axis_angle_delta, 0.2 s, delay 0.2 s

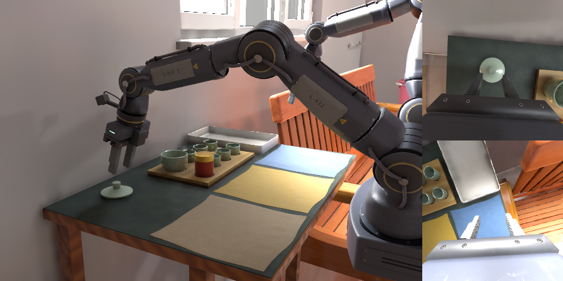R 437 -308 183, 25 -6 -97, -25 -97 -1, 58. L 692 293 82, 30 0 -95, 0 -100 0, 43. Base. Camera 31 1024 411, 47 -84 -27, -87 -49 0

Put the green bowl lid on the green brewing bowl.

right position: 0.0 0.0 0.0
left position: 0.4 0.0 -1.6; rotation: -0.77 -0.09 -0.63 0.1
